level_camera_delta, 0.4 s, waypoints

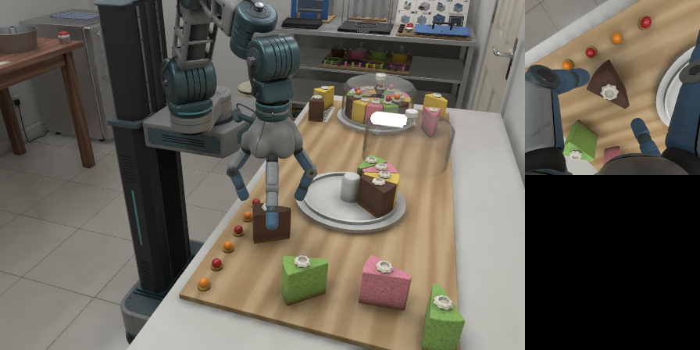R 17 456 741, 0 100 0, 100 0 -2, 87, tips 0 -53 157, 124 0 138, 0 53 157, -124 0 138. Base. Camera 574, 0 49 87, 100 0 0

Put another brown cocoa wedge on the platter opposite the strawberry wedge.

R501537499500502500500t500500500i501500500m500500500r500500500
